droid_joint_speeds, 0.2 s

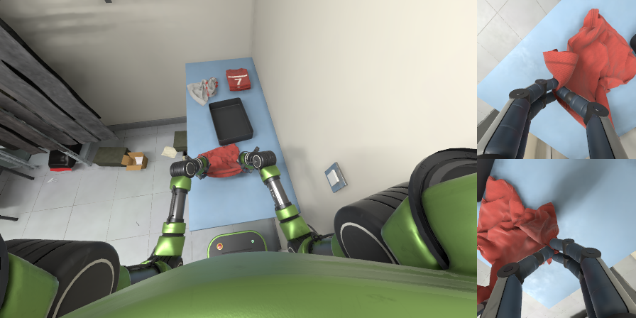R joints -12 -9 106 -155 59 -44, 472 -102 988, 12 0 -99, -66 -75 -8, 0, tips 0 -12 142, 12 -1 144, -12 -1 145. L joints -10 -8 104 25 -58 137, 481 115 979, 12 0 -99, 70 -70 9, 0, tips 0 8 145, 12 -5 147, -12 -5 147. Torso joints 832. Base. Head -8 62. Camera 96 -9 1818, 46 -7 -88, -14 -99 0

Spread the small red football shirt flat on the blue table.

[-0.05, -0.19, -0.07, 0.06, -0.18, -0.07, 1.00, 0.000, 0.000, 0.000, 0.000, 0.000, 0.000, 0.000, 0.000, 0.000, -0.05, -0.19, -0.04, 0.02, 0.19, -0.05, 1.00, 0.000, 0.000, 0.000, 0.000, 0.000, 0.000, 0.000, 0.000, 0.000, 0.000, 0.000, 0.000, 0.00, 0.00, 0.00]
